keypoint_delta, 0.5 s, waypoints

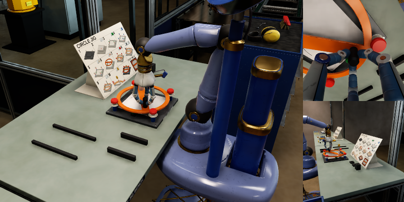R -25 659 1057, 1 100 1, -19 1 -98, 16, tips 0 -16 147, 13 10 146, -15 6 146. Base. Camera 747, 0 53 85, 100 0 0

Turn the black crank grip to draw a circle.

R450501509506499480493499517t500512495i490488493m515496493 B500500500
